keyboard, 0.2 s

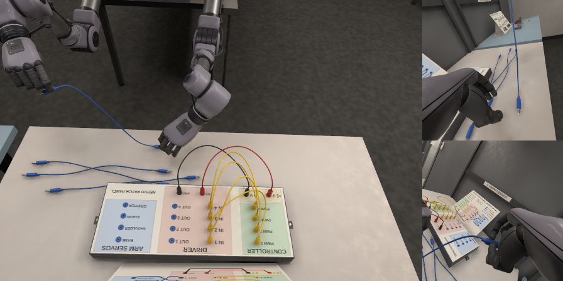R -382 515 533, 26 90 -35, 42 -43 -80, 0, tips 15 34 109, 22 55 110, 5 44 66, -12 42 59, -28 39 53. L -96 740 563, -21 96 20, 75 3 66, 32, tips 15 -24 125, 23 -70 125, 5 -70 125, -13 -70 122, -33 -71 109. Base. Camera 839, 3 79 61, 100 -4 0

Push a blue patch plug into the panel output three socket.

R> d30 r28 w1 k2 q3 l1 thumb 0 2 -1 index 0 -1 -1 middle 0 1 -1 L> a4 f8 s1 x1
